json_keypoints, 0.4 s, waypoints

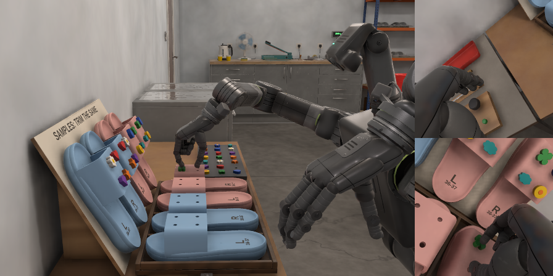R 560 -183 92, 3 1 -100, 100 -2 3, 15, tips 15 26 125, 15 68 125, 7 44 75, -10 41 66, -22 39 60. L 357 420 185, 0 0 -100, -100 0 0, 96, tips 15 12 123, 21 -106 124, 4 -106 125, -13 -107 122, -28 -104 102. Base. Camera 530 908 432, -2 -97 -24, -100 2 0
{"right": {"points": [556.4, -183.8, 212.3, 542.2, -182.5, 91.8, 577.5, -183.1, 92.8], "thumb": [15.4, 25.5, 124.7], "index": [15.2, 67.9, 124.8], "middle": [6.6, 43.9, 74.7], "ring": [-9.8, 40.7, 65.6], "little": [-21.6, 38.7, 59.6]}, "left": {"points": [357.0, 420.0, 304.7, 299.1, 419.6, 184.6, 415.1, 419.6, 184.7], "thumb": [15.1, 12.0, 123.1], "index": [21.1, -105.7, 124.2], "middle": [4.0, -106.2, 125.3], "ring": [-12.5, -106.9, 121.5], "little": [-28.1, -104.4, 102.2]}, "base": [0.0, 0.0, 0.000]}

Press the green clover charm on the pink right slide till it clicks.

{"right": {"points": [558.7, -184.9, 215.3, 540.9, -184.8, 95.3, 576.2, -185.3, 95.3], "thumb": [15.3, 25.7, 124.7], "index": [15.3, 68.9, 125.5], "middle": [6.6, 43.9, 74.8], "ring": [-9.8, 40.7, 65.7], "little": [-21.3, 38.8, 59.6]}, "left": {"points": [358.3, 419.4, 305.0, 300.4, 419.1, 184.9, 416.4, 419.2, 185.1]}, "base": [0.2, -0.1, 0.000]}
